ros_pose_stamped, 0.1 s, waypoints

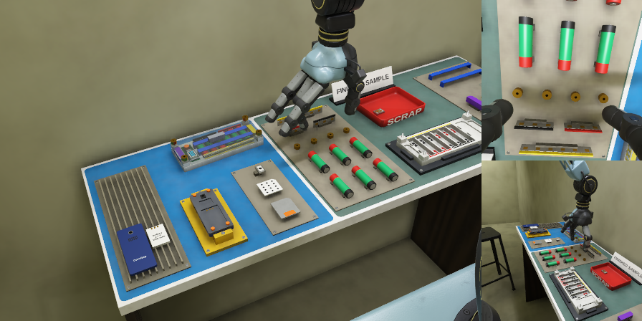R 739 -214 77, 1 4 -100, -3 100 4, 101, tips 0 -68 176, 30 124 157, 0 57 178, -30 124 157. Base. Camera -24 287 670, 73 -28 -62, -40 -91 -7
pose: {position: {x: 0.7393, y: -0.2138, z: 0.0769}, orientation: {x: -0.017, y: 1.000, z: 0.018, w: 0.005}}
gripper: {position: 0.1011}
thumb: {thumb_x: 0.0000, thumb_y: -0.0675, thumb_z: 0.1760}
index: {index_x: 0.0303, index_y: 0.1244, index_z: 0.1566}
middle: {middle_x: 0.0000, middle_y: 0.0569, middle_z: 0.1780}
ring: {ring_x: -0.0303, ring_y: 0.1244, ring_z: 0.1569}
base: {forward: 0.0000, left: 0.0000, turn_left: 0.000}

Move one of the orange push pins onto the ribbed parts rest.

pose: {position: {x: 0.7266, y: -0.1605, z: 0.0758}, orientation: {x: -0.023, y: 0.999, z: 0.031, w: 0.000}}
gripper: {position: 0.0829}
thumb: {thumb_x: 0.0000, thumb_y: -0.0585, thumb_z: 0.1760}
index: {index_x: 0.0303, index_y: 0.1244, index_z: 0.1565}
middle: {middle_x: 0.0000, middle_y: 0.0459, middle_z: 0.1770}
ring: {ring_x: -0.0303, ring_y: 0.1240, ring_z: 0.1576}
